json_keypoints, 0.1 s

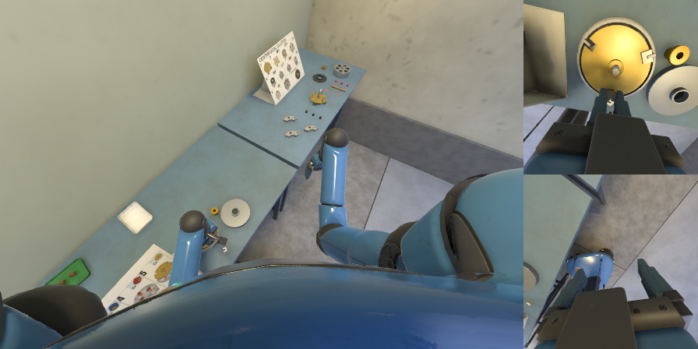R 474 -323 179, 0 0 -100, 0 -100 0, 94. L 298 172 86, -2 1 -100, 72 -69 -2, 17. Base. Camera 96 -11 895, 50 -8 -86, -17 -99 0
{"right": {"points": [473.8, -323.2, 299.5, 474.2, -266.3, 179.4, 474.2, -380.3, 179.5]}, "left": {"points": [300.3, 170.3, 205.7, 311.6, 159.3, 85.3, 285.0, 184.8, 86.2]}, "base": [0.0, 0.0, 0.000]}

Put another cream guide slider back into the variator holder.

{"right": {"points": [474.4, -323.5, 299.1, 474.7, -266.6, 179.1, 474.7, -380.6, 179.2]}, "left": {"points": [304.4, 165.2, 203.2, 308.7, 161.1, 82.6, 288.6, 180.4, 84.4]}, "base": [0.0, 0.0, -0.001]}
